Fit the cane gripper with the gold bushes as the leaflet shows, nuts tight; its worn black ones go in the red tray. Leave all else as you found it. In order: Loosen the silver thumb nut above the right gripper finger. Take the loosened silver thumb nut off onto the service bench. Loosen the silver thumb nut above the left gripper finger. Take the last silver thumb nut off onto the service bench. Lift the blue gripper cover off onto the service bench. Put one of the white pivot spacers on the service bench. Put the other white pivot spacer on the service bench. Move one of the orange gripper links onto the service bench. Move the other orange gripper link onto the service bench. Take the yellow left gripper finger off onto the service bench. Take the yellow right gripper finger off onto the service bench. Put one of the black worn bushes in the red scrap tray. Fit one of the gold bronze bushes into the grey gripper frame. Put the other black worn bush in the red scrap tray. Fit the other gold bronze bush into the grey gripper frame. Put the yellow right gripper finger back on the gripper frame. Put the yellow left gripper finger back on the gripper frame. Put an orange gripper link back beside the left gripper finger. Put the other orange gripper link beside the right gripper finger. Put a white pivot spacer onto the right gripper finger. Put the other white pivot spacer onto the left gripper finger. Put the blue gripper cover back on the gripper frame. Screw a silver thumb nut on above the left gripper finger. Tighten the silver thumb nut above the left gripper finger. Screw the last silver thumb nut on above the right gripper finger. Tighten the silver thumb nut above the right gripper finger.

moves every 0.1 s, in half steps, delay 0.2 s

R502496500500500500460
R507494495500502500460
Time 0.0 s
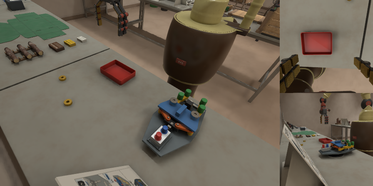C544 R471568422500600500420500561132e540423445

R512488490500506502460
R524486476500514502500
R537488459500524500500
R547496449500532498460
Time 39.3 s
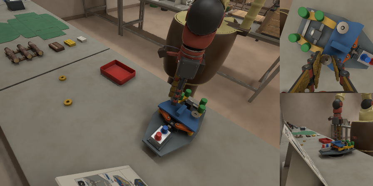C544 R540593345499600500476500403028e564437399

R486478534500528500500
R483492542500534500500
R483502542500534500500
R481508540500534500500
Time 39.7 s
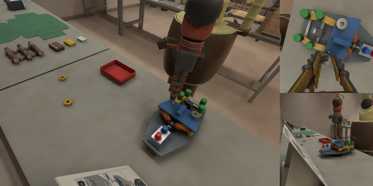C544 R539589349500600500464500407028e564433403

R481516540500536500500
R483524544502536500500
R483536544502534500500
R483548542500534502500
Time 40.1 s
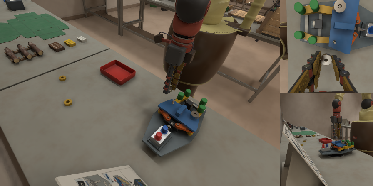C544 R535591357500600500441500420028e561433406

R486568536500532502500e462542472
R489580533500526500500e457554463
R493570519500514500500e465554466
R496548510500506502500e478540474
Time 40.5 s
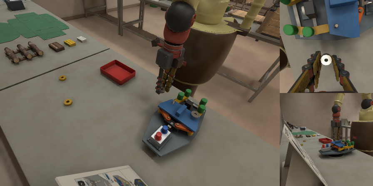C544 R531603365500600500422500437028e554439403

R499520506
R501504504
hold
hold
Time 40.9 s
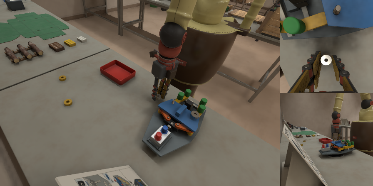C544 R530614368500600501418500443028e550447398

R500508502
R500518502
R500516502498500500500
R498508500498500500515
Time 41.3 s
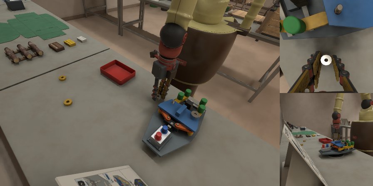C544 R530615368499600500418500443028e549448398

R500502502500500500513
hold
hold
hold
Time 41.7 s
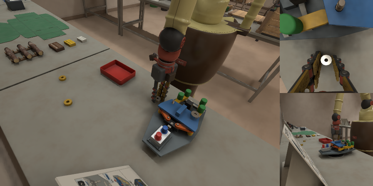C544 R530618368500600500418500443028e548450396

hold
hold
hold
hold
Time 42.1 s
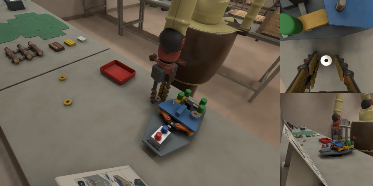C544 R530618368500600500418500443041e548451396

hold
R500478502
R500456502
R502436498498502500500
R507426495500504500500
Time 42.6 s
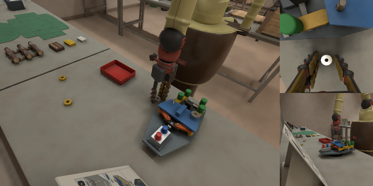C544 R530617368500600501418500443041e549449397

R513416482500508500500
R522414467500514498500
R534424451500520498500
R543436438500526498500
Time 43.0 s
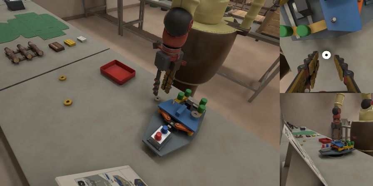C544 R531602366499600500416499446041e555438404

R550454429500532498500
R553468422500534498500
R556484420500534498500
R553494422500534500500
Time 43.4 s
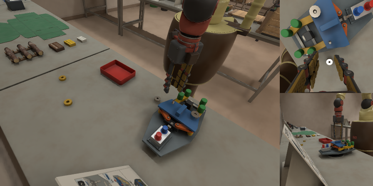C544 R540588353500600500407499462041e564431405

R550506427498532500500
R545512436498528498500
R531514460498518498500
R517510481498510500500
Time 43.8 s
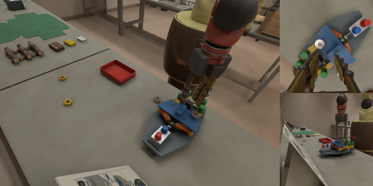C544 R552587336499600501401499487041e571435396

R507504495
hold
hold
R498514502
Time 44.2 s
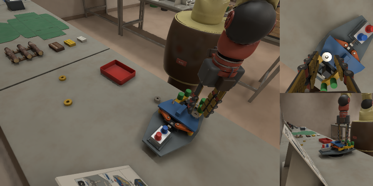C544 R557590329499600501400499496041e573438392

R498526502
R498522502
R498506502
R499502504
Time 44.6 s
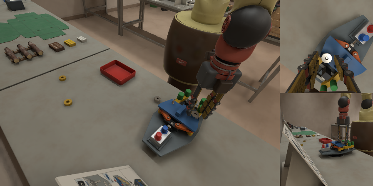C544 R556593330500600500400500496041e572440390

R501504504
hold
hold
R500496502500498500476
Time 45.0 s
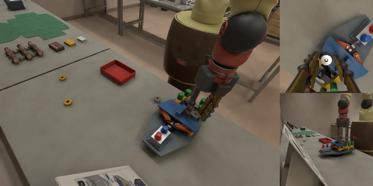C544 R556595329500600500400500496041e572441389

R499496504
hold
hold
hold
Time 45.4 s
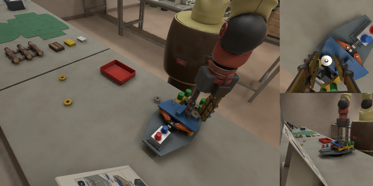C544 R556596329499600500400500495041e572441389

hold
hold
hold
hold
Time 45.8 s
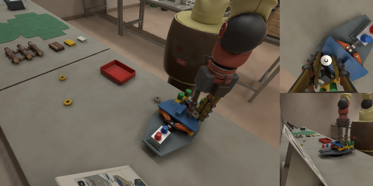C544 R556596329499600500400499495029e572441389

hold
R500496502498460500500
R500496502498418500500
R500496502500402500500
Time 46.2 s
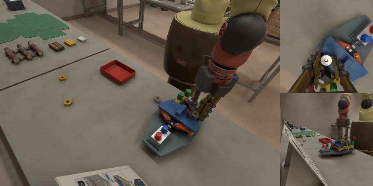C544 R556596329499600500400499495028e572441389

R500496502500400500500
R500496502500400500500
R500496502500400500500
R500496502500400500500
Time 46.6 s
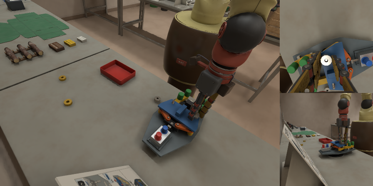C544 R556595329500600500425500434028e572441389

R500496502500400500500
R500496502500400500500
R500496502500402500500
R500496502500402500500
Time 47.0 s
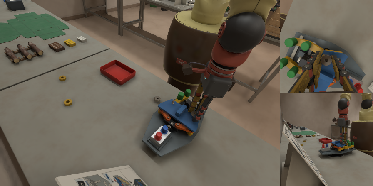C544 R556595329500600500490500400028e572441389

R500496502500400500500
R500496502500400500500
R500496502500408500515
R500496502500442500507
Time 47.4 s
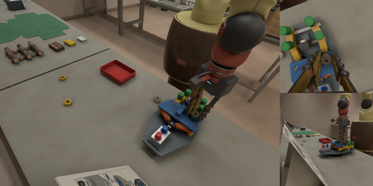C544 R556595329500600500560500420028e572441389

R500496502500478500500
hold
hold
hold
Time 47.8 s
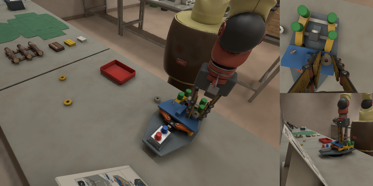C544 R556595329500600500589500454028e572441389

R499498504500508500500
R499496504500546500500
R502496502500584500500
R502496502500602500500
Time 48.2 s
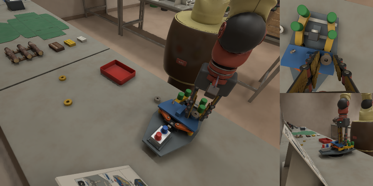C544 R556595329500600500589500454035e572441389

R502498502500606500500
R500498502500606500500
R500496502500606500500
R500496502500608500500
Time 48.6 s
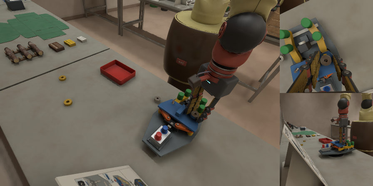C544 R557595329500600500536500407035e572441389

R499496504500608500500
R499496504500606500500
R500496502500606500500
R500496502500606500500
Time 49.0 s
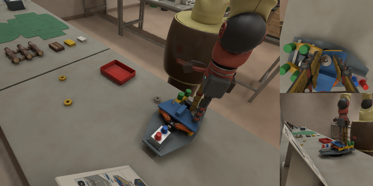C544 R557595329500600500458500409035e572441389

R500498502500606500500
R500496502500606500500
R499496504500606500500
R499496504500606500500
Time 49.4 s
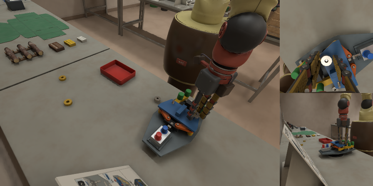C544 R556595329500600500406500467035e572441389

R501498504500606500500
R500496502500606500500
R500496502500606500500
R500496502498608500500
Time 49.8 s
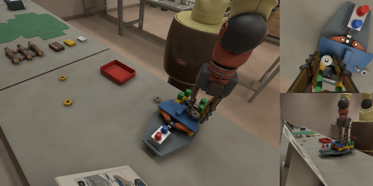C544 R557595329500600500411500545035e572442389

R500496502498608500500
R499496504500606498500
R499496504500606498500
R499498504500606500500
